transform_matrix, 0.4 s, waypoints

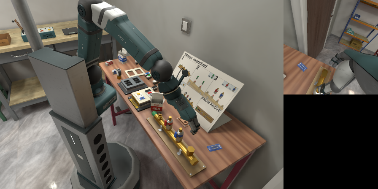R 34 -541 219, 35 -10 -93, -57 -82 -12, 69, tips 15 5 124, 21 89 125, 4 89 125. Base. Camera -452 -621 721, 67 40 -62, 51 -86 -1
matrix: 0.747 -0.566 0.350 0.034 -0.570 -0.815 -0.101 -0.541 0.342 -0.124 -0.931 0.219; gripper: 0.069; thumb: 0.015 0.005 0.124; index: 0.021 0.089 0.125; middle: 0.004 0.089 0.125
base: 0.000 0.000 0.000

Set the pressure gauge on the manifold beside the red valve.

matrix: 0.945 -0.245 0.215 0.112 -0.276 -0.953 0.124 -0.432 0.175 -0.176 -0.969 0.199; thumb: 0.015 0.004 0.124; index: 0.021 0.088 0.125; middle: 0.003 0.089 0.125
